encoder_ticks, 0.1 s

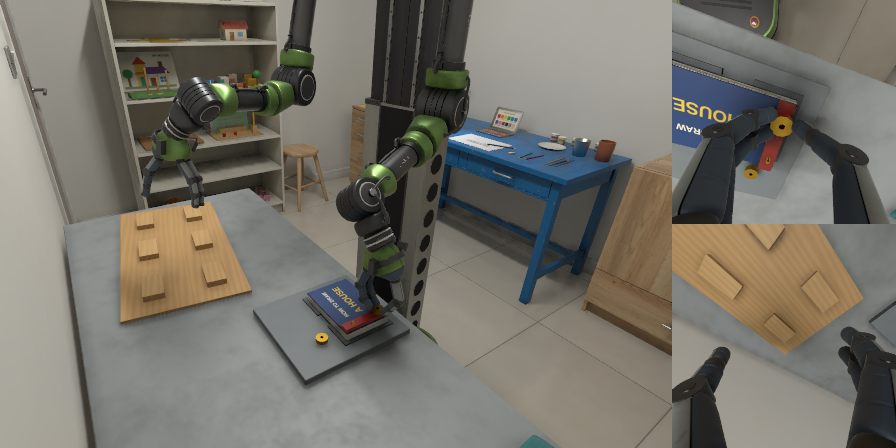R joints -13 8 90 -39 -78 -100, 578 -174 224, 19 5 -98, -47 88 -5, 122, tips 0 -70 146, 12 69 147, -12 69 147. L joints 4 -7 81 -41 -75 -83, 390 311 65, -1 -1 -100, 0 100 -1, 17, tips 0 17 145, 12 -16 146, -12 -18 147. Torso joints 834. Base. Camera 957 701 611, -65 -60 -46, -69 73 2
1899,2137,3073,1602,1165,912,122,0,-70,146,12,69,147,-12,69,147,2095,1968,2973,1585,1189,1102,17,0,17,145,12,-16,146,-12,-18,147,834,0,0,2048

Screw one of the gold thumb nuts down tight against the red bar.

1899,2138,3072,1602,1166,912,122,0,-69,146,12,68,147,-12,69,147,2130,1900,3034,1626,1485,731,2,0,9,142,12,-10,144,-12,-12,144,834,0,0,2048
